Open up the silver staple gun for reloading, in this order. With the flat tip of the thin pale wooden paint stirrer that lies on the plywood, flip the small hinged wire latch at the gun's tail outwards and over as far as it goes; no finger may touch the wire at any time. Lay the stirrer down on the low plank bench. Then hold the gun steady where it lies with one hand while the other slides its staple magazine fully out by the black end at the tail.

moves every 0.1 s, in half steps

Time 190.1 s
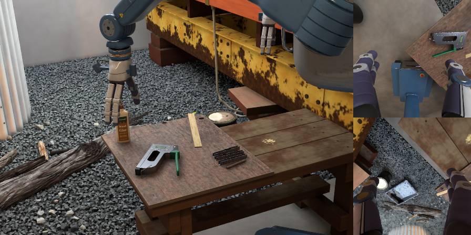C523 R588629715499600500464499407126t500425646i512574647m488574647e619536646 L462624554499600499536501593126t500575645i512426647m488426647e521519515

R509492489 L506496500
R513486494 L508496506
hold
L506498498
hold
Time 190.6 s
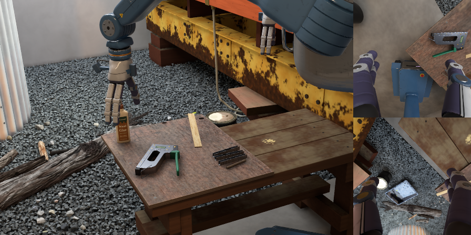C523 R589628716500600500464500407126t500425646i512574647m488574647e618536646 L462624555500600499536501593126t500575645i512426647m488426647e521519515

hold
hold
hold
hold
R506494487t500501500i500499500m500499500 L506496500502502499500t500499500i500501500m500501500
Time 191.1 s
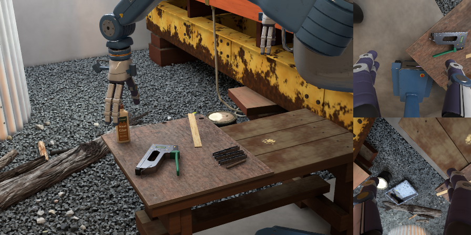C523 R589628716500600500464500407126t500425646i512574647m488574647e618536646 L462624555500600499536501593126t500575645i512426647m488426647e521519515

R496500480500506500500t500512500i500488500m500488500 L505492503504508499500t500488500i500512500m500512500
R482510470499510498500 L503488503506516498500
R462524456497518497500t500511499i500489499m500489499 L500482506510526499500t500489500i500511500m500511500
R449536441496524495500t500507499i500490499m500490499 L496476508514536497500t500493499i500510499m500510499
R442542435496526495500t500506500i500489500m500489500 L495470510518542496500t500494500i500511500m500511500
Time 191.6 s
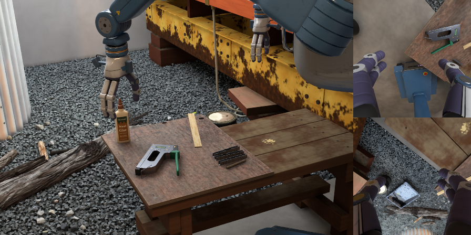C523 R578635708502600498452499413100t500440645i512557646m488557646e612535645 L460621557502600507554493584101t500560646i512443647m488443647e520517514

R444544432496526495500t500506500i500488500m500488500 L495468510518544496500t500494500i500511500m500511500
R446544432497526497500t500506500i500488499m500488499 L497470509518544498500t500494500i500512500m500512500
R443544430499528496500t500507500i500488495m500488495 L497470509521544499500t500493500i500512500m500512500
R444542432499528496500t500508500i500488489m500488489 L499470509521544499500t500492500i500512500m500512500
R444540434499528496500t500509500i500487486m500487486 L500470506521542499500t500491500i500512500m500512500
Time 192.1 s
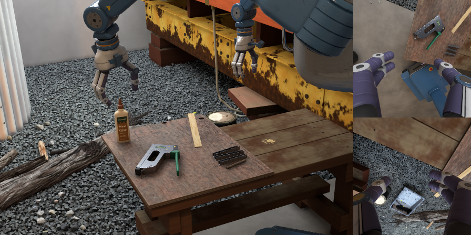C523 R562648692506600494432500426070t500450646i512537639m488537639e597535644 L458613560509597521581481555074t500550646i512460647m488460647e517515509

R444540432501526497500t500509496i500489489m500489489 L502472506522542501500t500491500i500512500m500512500
R441542431501526497500t500509492i500491494m500491494 L500470506522542501500t500491500i500512500m500512500
R443540430504528499500t500509489i500497498m500497498 L502470506522542503500t500491500i500512500m500512500
R443540430504528499500t500512487i500497499m500497499 L502474506522540503500t500489500i500505500m500505500
R442540429504528499500t500511491 L504474505523540505500t500488500i500505500m500505500
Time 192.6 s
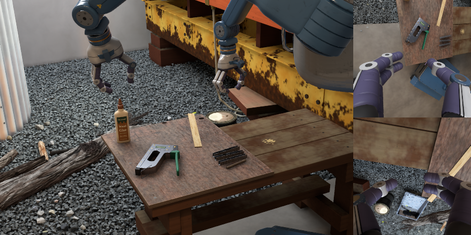C523 R546660675507600495417503445044t500467632i512527631m488527631e580538638 L457607562517592534595476519045t500536646i512474647m488474647e514514505

R444542428504526499500t500508496i500499500m500499500 L505474503523540505500t500488500
R444544428504526501500t500499504i500496499m500496499 L505472503525540504500t500497499i500504499m500504499
R447542429504526501500t500494504i500499500m500499500 L507474502525538504500t500489496i500510497m500510497
R446542427504528501500t500503498 L507474502525538506500t500495499i500503499m500503499
R446542425505528503500t500512493i500496498m500496498 L509474501526538508500t500487497i500507498m500507498
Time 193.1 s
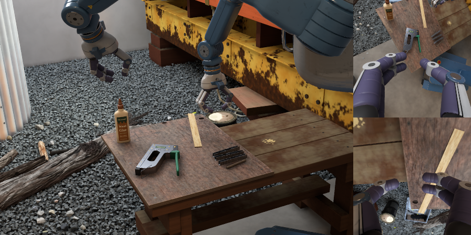C523 R530672656507600497406506466038t500470632i512525630m488525630e563545627 L457600564526585546596481481025t500523644i512482645m488482645e511515501

R445544423506528504500t500503496i500501500m500501500 L509474503526538508500t500500502i500495502m500495502
R446542425506528504500t500502499i500499500m500499500 L511474501526538508500t500502502
R448540427504528505500t500497501i500503501m500503501 L513476500526538508500
R453536429504526507500i500502501m500502501 L513476500527534510500
R464528442504518507500 L510480499522526508500
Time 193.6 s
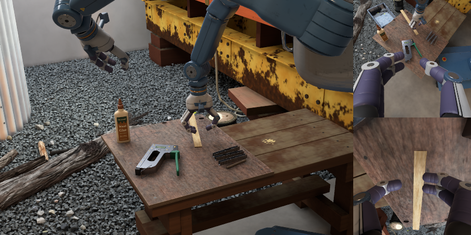C523 R515684638503600500401503489035t500473629i512526631m488526631e551553614 L458595565536576554586496449029t500523646i512477647m488477647e508518498

R478518459502512506500 L510484499515518506500
R494506481 L509492497507510502500
R500500494
R502496499500500500500
hold
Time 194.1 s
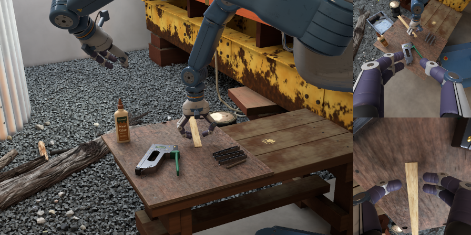C523 R513686634501600500400502493036t500473629i512526631m488526631e548556610 L458593565539574555582499443030t500524646i512477647m488477647e507519497

R504496501
hold
hold
R506496500 L510496499
R506494500 L512496498
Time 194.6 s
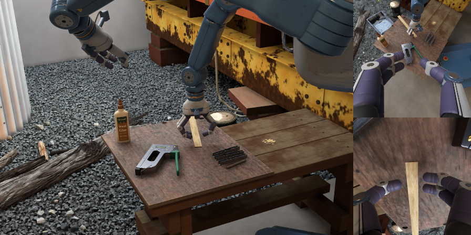C523 R513686635502600500400502493036t500473629i512526631m488526631e548556610 L458593565539574555582499443030t500524646i512477647m488477647e507519497

hold
hold
hold
R504498501
R506502500
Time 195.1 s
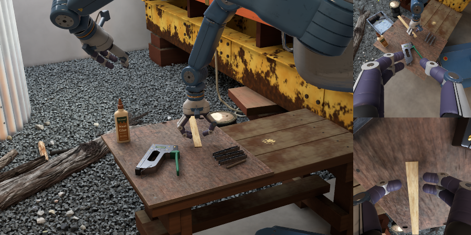C523 R513686635502600500400502493036t500473629i512526631m488526631e548555611 L459593565539574555582499443030t500524646i512477647m488477647e507518497

R507506502501500502500
R505508503
R505506503
R504508501
R507508502
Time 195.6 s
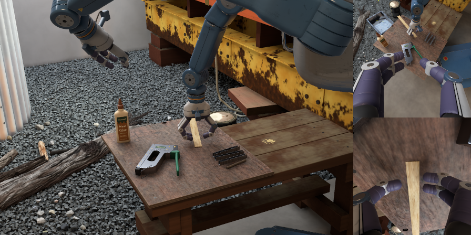C523 R514688635501600500400501493036t500473629i512526631m488526631e549558611 L459593565539574555582499443030t500524646i512477647m488477647e507518497

R507508502501500502500
R505506503
R504508501
R504508499
R504508499
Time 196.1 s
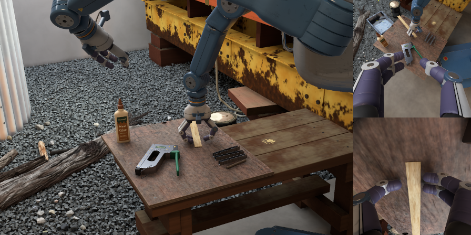C523 R514691636500600501400500493036t500473629i512526631m488526631e549561611 L459593565539574555582499443030t500524646i512477647m488477647e507518497

R504506499
R506508498
R506508498
R506508498
R506496498
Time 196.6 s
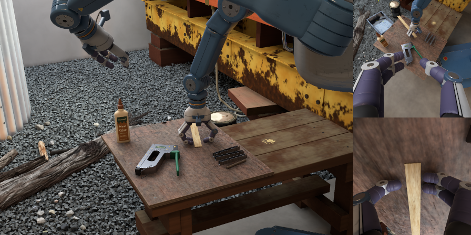C523 R514693636500600501400500493035t500473629i512525630m488525630e550564610 L459593564538574555582499443030t500524646i512477647m488477647e507518497

R506494498
hold
hold
hold
hold
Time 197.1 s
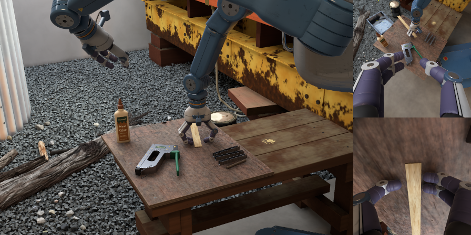C523 R514693636500600501400500493036t500473629i512526631m488526631e549563610 L459593565539574555582499443030t500524646i512477647m488477647e507518497

hold
R504500499
R504502499
R504496499
hold
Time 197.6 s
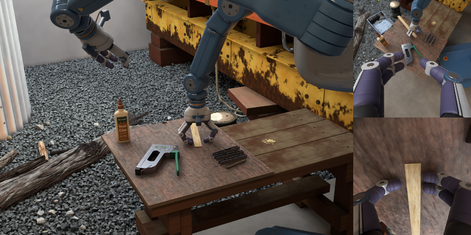C523 R514693636500600501400500493036t500473629i512526631m488526631e550563610 L459593565539574555582499443030t500524646i512477647m488477647e507518497

hold
R506496498
hold
hold
Rt500503500i500498500m500497500
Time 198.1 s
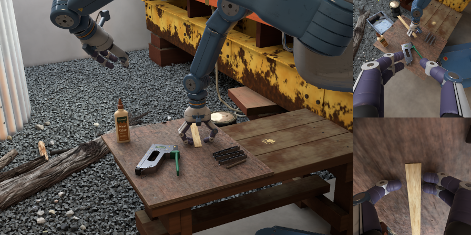C523 R514693636500600501400500493036t500473629i512526631m488526631e549563610 L459593565539574555582499443030t500524646i512477647m488477647e507518497

Rt500506500i500495500m500495500
Rm500495500
Ri500495500m500495500
Ri500495500m500495500
Rt500501500i500495500m500495500
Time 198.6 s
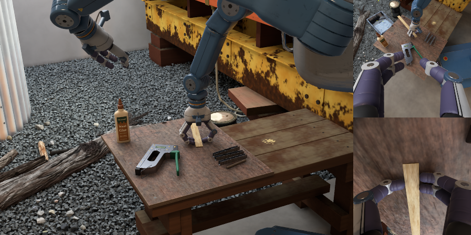C523 R514693636500600501400500493023t500479629i512519631m488519631e549563610 L459593565539574555582499443030t500524646i512477647m488477647e507518497

Rt500502500i500495500m500495500
Rt500503500i500495500m500498500
Rt500500499i500499500
R506498498t500502498i500498498m500497498
hold
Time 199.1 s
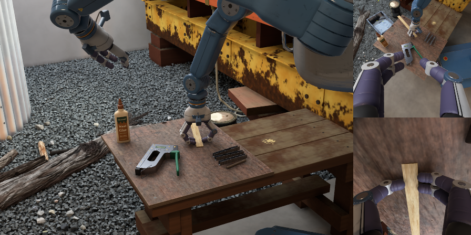C523 R514693636500600501400500493021t500479629i512517630m488517631e549563610 L459593565539574555582499443030t500524646i512477647m488477647e507518497

Rt500504499i500497499m500496499
R504498499
hold
Ri500497499
hold
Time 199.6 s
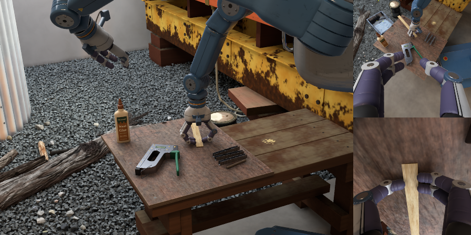C523 R514693636500600501400500493020t500479629i512516630m488516631e549563610 L459593565539574555582499443030t500524646i512477647m488477647e507518497

hold
R504494499
R504490501
R504480501
R504466499t500506498i500496499m500495498
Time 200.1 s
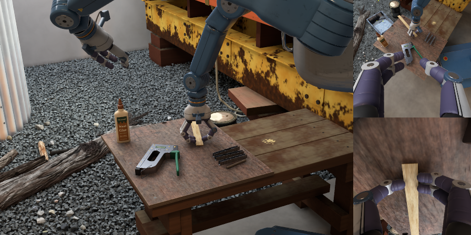C523 R514690636500600501400500493020t500479630i512516630m488516631e549561611 L459593565539574555582499443030t500524646i512477647m488477647e507518497

R502444499500502500500
R496426499501508502500t500507497i500495498m500494497
R483406499501518504500
R471394495502530506500t500509496i500493498m500493497
R462384494503542509500
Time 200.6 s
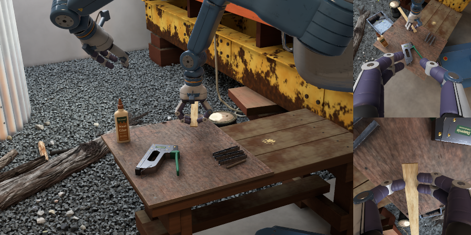C523 R509669635496600502400496508019t500480630i512516631m488516631e549542612 L459593565539574555582499443030t500524646i512477647m488477647e507518497

R463386489504548513500
R467400484502552518500t500509495i500492497m500492496
R472416480501550523500
R482446483501540521500
R488468489499528515500
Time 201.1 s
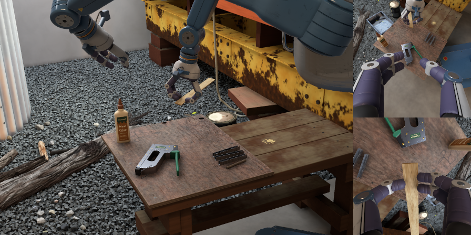C523 R500649631481598507413480546019t500480630i512516631m488516632e552521609 L459593565539574555582499443030t500524646i512477647m488477647e507518497

R498486494499514509500
hold
R506498498
hold
hold
